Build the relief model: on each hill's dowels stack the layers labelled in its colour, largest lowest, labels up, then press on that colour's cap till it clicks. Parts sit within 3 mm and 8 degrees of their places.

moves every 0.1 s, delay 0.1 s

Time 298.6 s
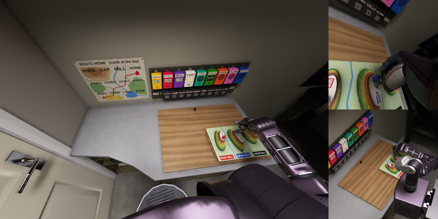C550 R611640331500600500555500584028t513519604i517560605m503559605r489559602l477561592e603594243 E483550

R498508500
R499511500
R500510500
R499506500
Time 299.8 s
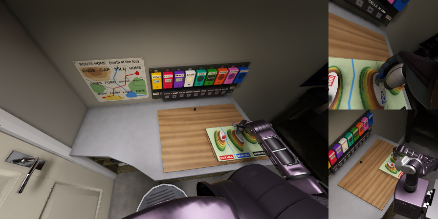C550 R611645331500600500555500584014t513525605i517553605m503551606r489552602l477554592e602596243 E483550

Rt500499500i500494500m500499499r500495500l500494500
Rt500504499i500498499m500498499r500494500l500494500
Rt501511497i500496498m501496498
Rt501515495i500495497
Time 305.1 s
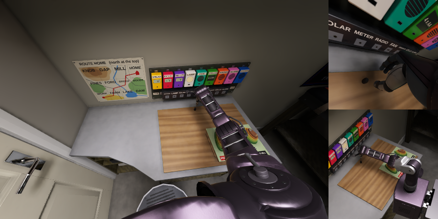C550 R562645388500600500555500584029t513519605i518560605m503560605r489560602l477562592e566600302 E483550

R496529501
R496529502
R496526501
R497522500
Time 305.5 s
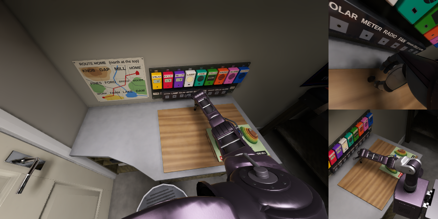C550 R561655389500600500555500584029t513519605i518560605m503560605r489560602l477562592e562602302 E483550

R499516499
R499512499
R500507499
R500504499
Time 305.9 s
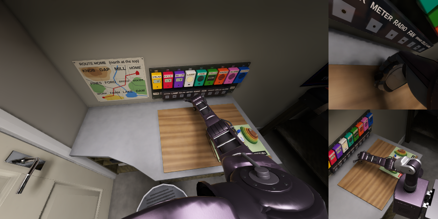C550 R561662389500600500555500584029t513519605i518560605m503560605r489560602l477562592e558602303 E483550

hold
R499500499
hold
hold
R499500499t500506500i500495500m500495500r500495500l500496500
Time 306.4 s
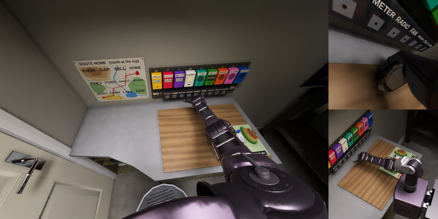C550 R561664389500600500555500584029t513519605i518560605m503560605r489560602l477562592e557602304 E483550

hold
R500500499t500506500i500495500m500495500r500495500l500495500
Rt500505500i500495500m500495500r500495500l500494500
Rt500505500i500495500m500495500r500495500l500494500
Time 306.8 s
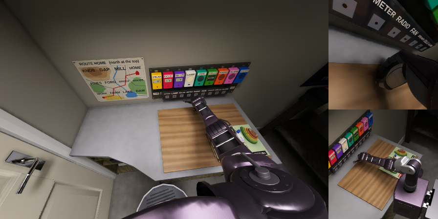C550 R561664389500600500555500584017t513525605i518554605m503555605r489555602l476557592e557602304 E483550

R499499499t500505500i500495500m500495500r500495500l501494499
Rt500501500i500499500m500495500r500495500l501493500
Rt500505498i500497499m500499499r500495500l500496500
Rt501511496i500495498m500499498
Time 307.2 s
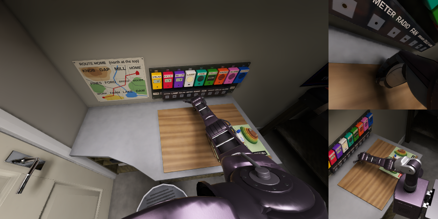C550 R561664389500600500555500584012t513526605i518551606m503550606r489549602l477548592e557602304 E483550

Rt501515494i499493497m501498498
Rt501513496m501496499
Ri499492498
Rm500494498
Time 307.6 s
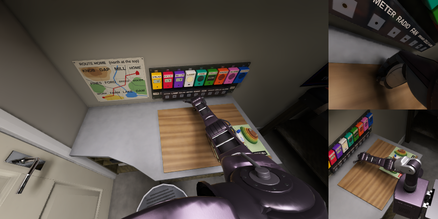C550 R561664389500600500555500584010t512529604i517551605m504552606r489546602l477547592e557602304 E483550

R500494498i500491497
R501486498500501500500
R506480494500502500500t502513496
R514480487500503500500
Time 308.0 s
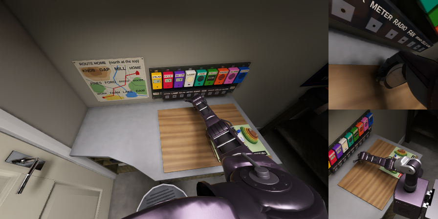C550 R561661389500600500555500583009t512529604i518550605m503551605r489546602l477547592e558602303 E483550

R524483478499505500500t502514495e533503481
R534483470500507500500e541501475
R540482465500508500500
R543481463500508500500
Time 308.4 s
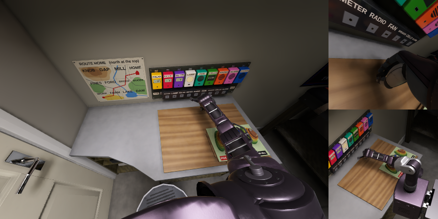C550 R572654380500600500562500579009t512530604i518551605m503551605r489546602l477547592e571603296 E483550

R542481464500508500500
R542481464499508500500
R542482464499509500500
R543482464500509500500e538476470
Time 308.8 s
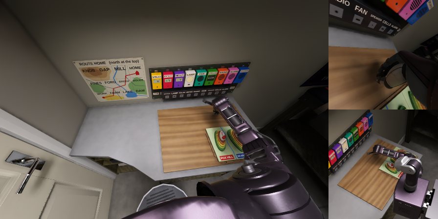C550 R587648367500600500569500572009t512530604i518551605m503551605r489546602l477547592e587601283 E483550

R543482464500509500500e543460472
R543481464500508500500e545442476
R542482464499508500500e537441478
R541482464499508500500e525459474
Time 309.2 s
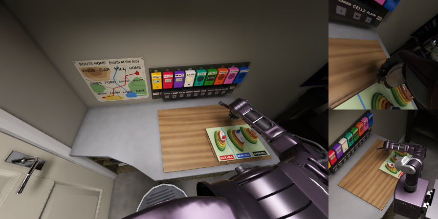C550 R607640352500600501578500563009t512530604i518551605m503551605r489546602l477548592e603586272 E483550

R540488464499509500500
R542498463499509500500
R544506462499509499500t503513496m501494497
R544512462500509499500
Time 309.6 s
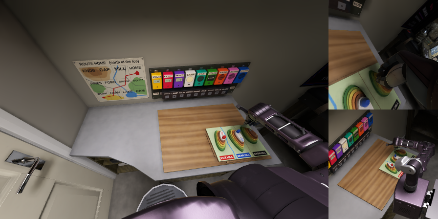C550 R623636338499600500585501553009t512530604i518551605m503551605r489546602l477548592e611577260 E483550

R536514469500507499500e499508477
R523513480499505499500
R511510490
R503508496
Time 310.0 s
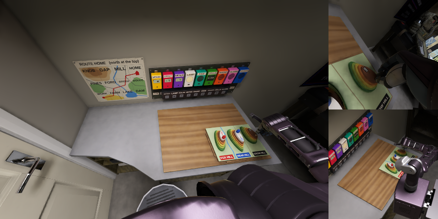C550 R636641327499600500589501546009t514529604i518551605m504551605r489546602l477548592e610580250 E483550

R501505498
hold
R499500500
hold
hold
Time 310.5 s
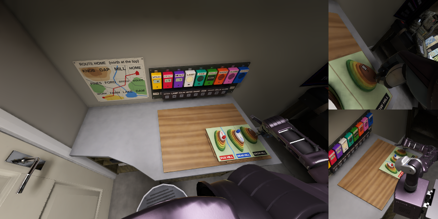C550 R637643326500600499589500545009t514529604i518551605m504551605r489546602l477548592e610581250 E483550

Rt500513495m500496498
hold
R498499501
hold
R498500501
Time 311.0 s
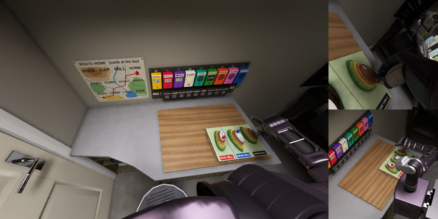C550 R637643326500600499589500545009t513529604i518551605m503551605r489546602l477548592e610581250 E483550

hold
hold
hold
R499500500
R499502500501500500500
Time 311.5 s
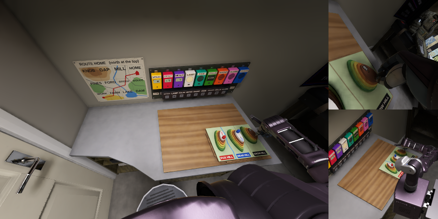C550 R637644327500600499589500545009t513529604i518551605m503551605r489546602l477548592e610581250 E483550

R499504500
R499506500
R499506500
R499506499
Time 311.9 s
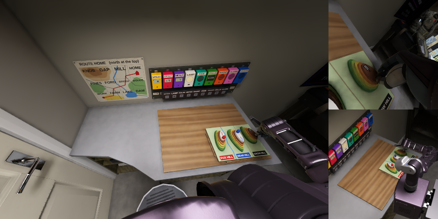C550 R637645327500600500589500545009t513529604i518551605m503551605r489546602l477548592e610582250 E483550

R499505500
R499504500t503512496m500494498
hold
hold
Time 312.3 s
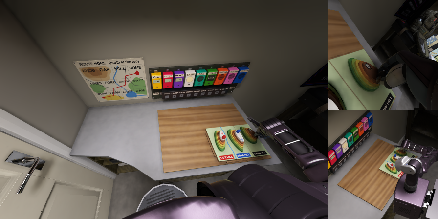C550 R637648327500600500589500545009t513529604i518551605m503551605r489546602l477548592e609583251 E483550

hold
Rt501506498i499496499m500498499
R498498500t499500500i500499500m500501500
Rt500498500i500502500m500502500r500502500l500502500
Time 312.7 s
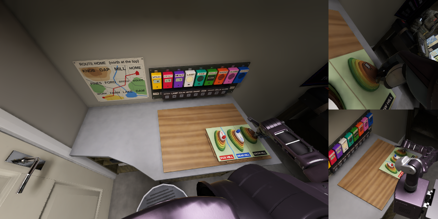C550 R637648327500600500589500545010t513529604i518551605m503551605r489546602l477548592e609583250 E483550

Rt500496500i500504500m500504500r500505500l500505500
Rt501496500i500505500m500504500r500506500l500506500
R499499500i500503500r500504500l500504500
R499494500t500497500r500507500l500507500
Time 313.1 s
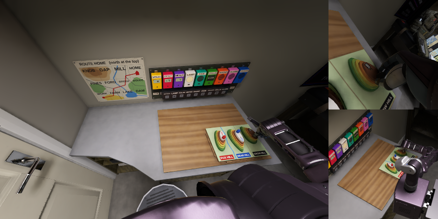C550 R637647326500600500589500545019t513524604i518556606m503555605r489551602l476553592e609583250 E483550

R499489500
R499487500
R499487500
R499491500
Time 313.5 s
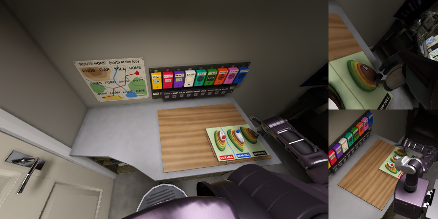C550 R637643326500600500589500545021t513522604i518556605m503556605r489557602l476558592e610582250 E483550

Ri499501500
hold
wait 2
R499500501t500504500i500494500m501495500r500495500l500495500
R500501501
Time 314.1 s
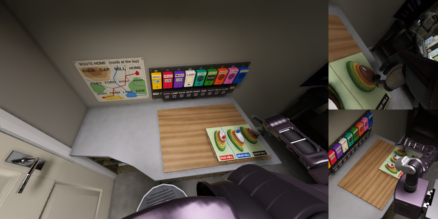C550 R637642326500600500589500545022t513522604i517557605m503556605r489557602l476558592e610581249 E483550

Rt500504500i500494500m500495500r500495500l501494500
Rt499504500i500494500m500495500r500495500l501494500
Ri500494500m500495500r500495500l500494500
Rt500504500i500494500m500495500r500495500l500494500
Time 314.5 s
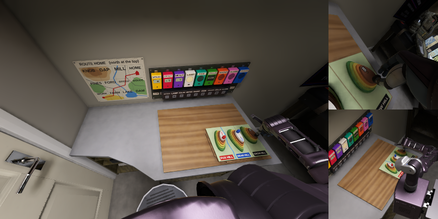C550 R637642327500600500589500545009t513527604i517549606m503549605r489550602l477551592e610581249 E483550

Rt500504500i500494499m500495500r500495500l500494500
Rt500504500m500495500r500495500
R499500500t500504500r500496500
R499502500t500504500i500499500m500500499
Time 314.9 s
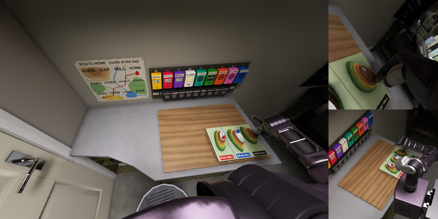C550 R637642327500600500589500545000t513532604i517542605m503543606r489544602l477544592e610581249 E483550

R499504500t500505500m500501500
R499505500t501507498i500496499m500498499
R499507500t501508496i500495498m500496499r500496500l500496500
R499509500499500500500t501506497i500496498m500497499e500500504
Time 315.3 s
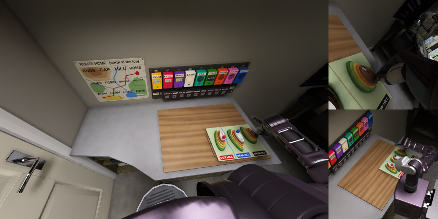C550 R638643327500600501589500545000t513534605i518542606m503542605r489542602l477543592e610582250 E483550

R499510500e500500503
R499511500e500501503
hold
R499512499
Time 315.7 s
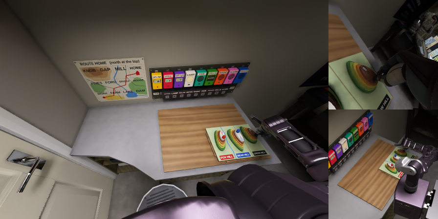C550 R638643328501600501589499545000t512534604i518542605m503541604r489538602l477540592e611581252 E483550

hold
hold
R498506500t501504499i499498500m500500501r500502500l500502500
R498501500t500497500i500505500m500507501r499510501l498508501
R498499500t500488501i501513501m500512501r499517500l499516501
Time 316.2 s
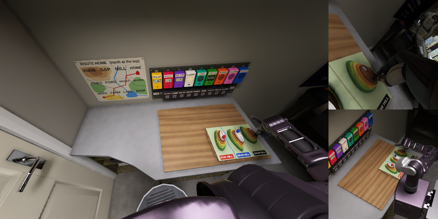C550 R638643328500600500589500545000t512534604i518543606m503541604r489540602l477541592e611581252 E483550

R498497500t500485501i501516500m500514501r499517500l499519500
Rt501485501i499514500m500513500r501511499l501514499
Rt500493500i499506499r501506500l501506499
Rt500498500i499502500m500504500r501503500l501502499
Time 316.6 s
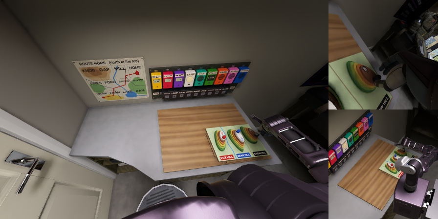C550 R637642327500600500589500545026t513520605i518559605m503557605r489558602l476560592e610581250 E483550

hold
Rt500501500
R499500500
R499504500
R499508500
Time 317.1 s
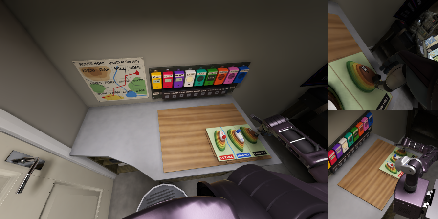C550 R637643327500600500589500545028t513519604i517559606m503559605r489560602l476561592e610581250 E483550

R499510500
R499510500
hold
R498502500
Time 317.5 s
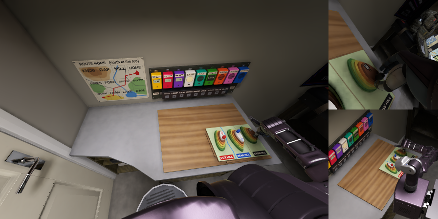C550 R637647327500600500589500545027t513520604i517559606m503559605r489560602l476561592e609582251 E483550

hold
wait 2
R499500500t500505500i500494500m500495500r500494500l500495500
R499501500
Rt500505500i500494500m500495500r500494500l501495500
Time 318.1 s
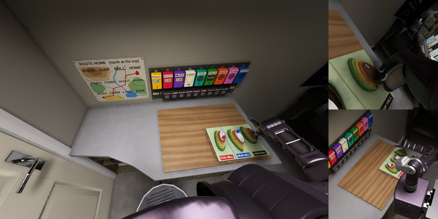C550 R637647327500600500589500545027t513520604i517559606m503559605r489560602l476561592e609582251 E483550

Rt500504500i500494500m500495500r500494500l501495500
Rt500504500i500494500m500495500r500494500l500495500
Rt500504500i500493500m500495500r500494500l500495500
Rt500501500i500497499m500499500r500495500l500493500
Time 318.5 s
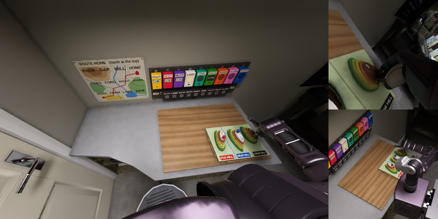C550 R637647327500600500589500545013t513526605i518551606m503552605r489550603l477553592e609583251 E483550

Rt500507498i500495498m501499499l500495500
Rt501513496i500493497m501497498
Rt501515495i499491497m500496498
hold
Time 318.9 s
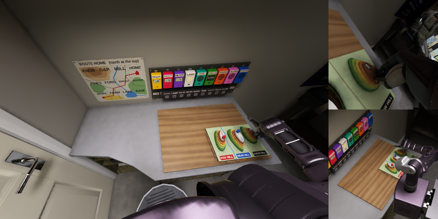C550 R637647327500600500589500545010t513528604i518550606m503551605r489545603l477546592e609583251 E483550

R499498500t501514495i499490496m500494498r500498500l500499500
R499497500
hold
R499497500
hold
R499497499
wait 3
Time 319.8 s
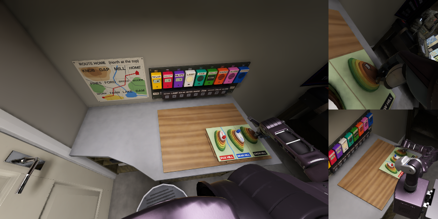C550 R637647326500600500589500545010t513528604i518549606m503551605r489543603l477546592e609583250 E483550

R499499500t501508498i500495499m500497499
R499501500t501500500i500499500m500499500
Rt500498500i500502500m500502500r500502500l500502500
Rt500496500i500504500m500504500r500505500l500505500
Rt500490499i500512499m500511499r500518500l500516500
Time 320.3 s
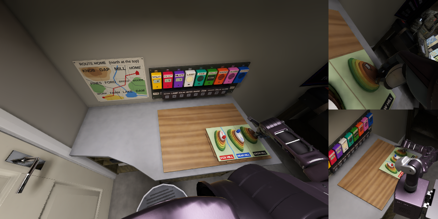C550 R637647327500600500589500545014t513526605i518551606m503552606r489544602l477547592e609583251 E483550

R499498500t500484499i500518499m500516499r500520500l500520501
R499484500t500487500i499514500
R499467500t500493500i499507500m501507500r500510499l501510499e505486495
R498452500e507481493
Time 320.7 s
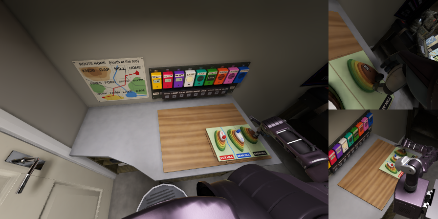C550 R637644327500600500589500545044t513511604i518568605m503568605r489564603l476567593e609582250 E483550

R498446500r500503500
R498450500l500501500
R499459500
R499476500
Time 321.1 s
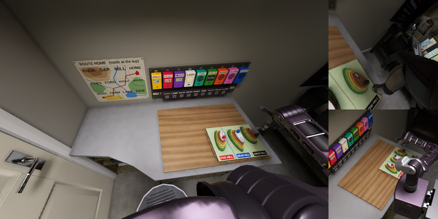C550 R637624327500600500589500545046t513510604i517568605m504569605r489569602l477570592e612576248 E483550

hold
hold
hold
hold
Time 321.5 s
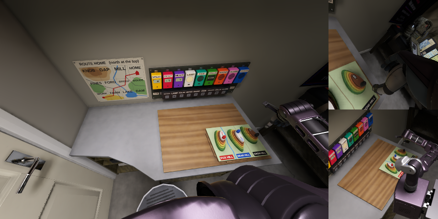C550 R637620327500600500589500545046t513510604i517568605m504569605r489569602l477570592e612576247 E483550

hold
hold
hold
hold
